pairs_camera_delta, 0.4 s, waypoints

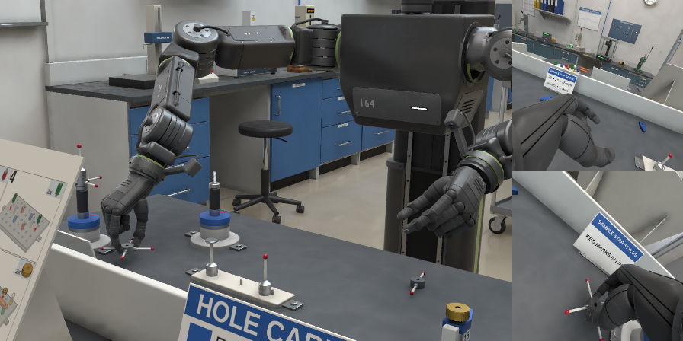R -214 124 1096, -1 97 24, -71 16 -69, 8, tips 13 25 104, 13 54 105, 6 37 55, -9 34 49, -18 34 44. L 208 68 899, -83 52 18, 5 -24 97, 27, tips 12 -12 104, 13 -67 105, 5 -37 63, -8 -34 56, -18 -33 50. Base. Camera 416, 1 -97 -24

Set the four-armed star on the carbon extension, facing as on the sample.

R: position x=+31 y=-64 z=+8 rotation rx=+0.1 ry=-16.0 rz=-3.9 grip=-8 thumb thumb_x=+1 thumb_y=+10 thumb_z=-3 index index_x=+2 index_y=-11 index_z=-3 middle middle_x=+0 middle_y=+0 middle_z=-1 ring ring_x=+0 ring_y=+1 ring_z=-1 little little_x=+0 little_y=+0 little_z=+0 | L: position x=+0 y=+0 z=+0 grip=-1 thumb thumb_x=+0 thumb_y=+0 thumb_z=+0 index index_x=+0 index_y=+0 index_z=+0 middle middle_x=+0 middle_y=+0 middle_z=-1 ring ring_x=+0 ring_y=+0 ring_z=-1 little little_x=+0 little_y=+0 little_z=+0 | base forward=+0 left=+0 turn_left=+0.0
